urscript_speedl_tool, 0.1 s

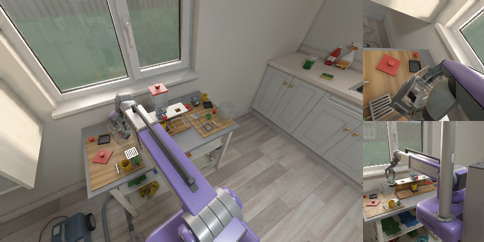R -357 628 581, 10 100 -2, -92 10 39, 53, tips 17 12 122, 24 80 123, 6 80 123, -8 29 64, -17 31 57. Base. Camera 874, 0 71 71, 100 0 0

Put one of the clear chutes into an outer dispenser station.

speedl(in_tool([-0.220, -0.020, -0.086, -0.04, 0.03, 0.85]), a=5)
rq_move(151)
set_thumb([0.000, 0.000, 0.000])
set_index([0.000, 0.000, 0.000])
set_middle([0.000, 0.000, 0.000])
set_ring([0.000, 0.000, 0.000])
set_little([0.000, 0.000, 0.000])
set_base([0.000, 0.000, 0.00])
